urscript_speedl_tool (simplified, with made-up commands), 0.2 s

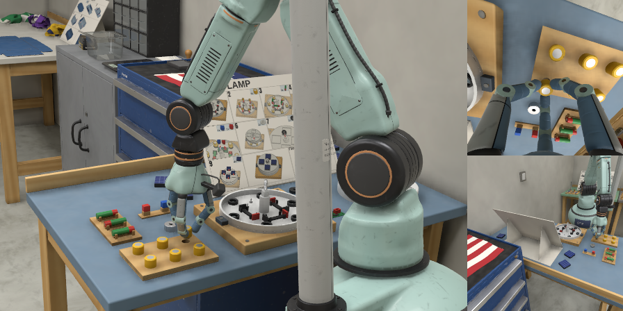R -73 609 1228, 0 100 0, -96 0 -29, 18, tips 0 -16 146, 15 9 146, -16 9 146. Base. Camera 655, 1 34 94, 100 -4 0

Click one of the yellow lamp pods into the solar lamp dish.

speedl(in_tool([0.016, -0.122, -0.093, 0.00, 0.00, 0.35]), a=5)
rq_move(248)
set_thumb([0.000, 0.000, 0.000])
set_index([0.000, 0.000, 0.000])
set_middle([0.000, 0.000, 0.000])
set_base([0.000, 0.000, 0.00])
